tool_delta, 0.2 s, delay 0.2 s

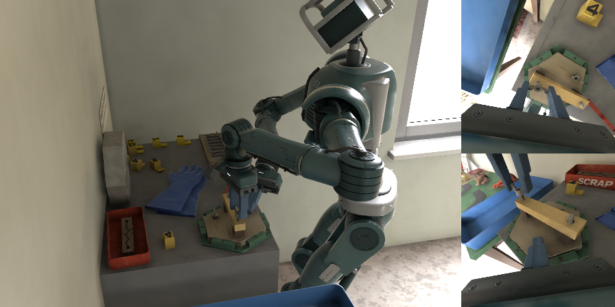R 44 677 1039, -38 54 -75, -89 -1 45, 0. L 12 612 937, 0 100 0, -45 0 89, 37. Base. Camera 716, -1 44 90, 100 1 0

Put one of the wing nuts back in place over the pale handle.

R495501503500498500500 L500500507500500500463 B500500500
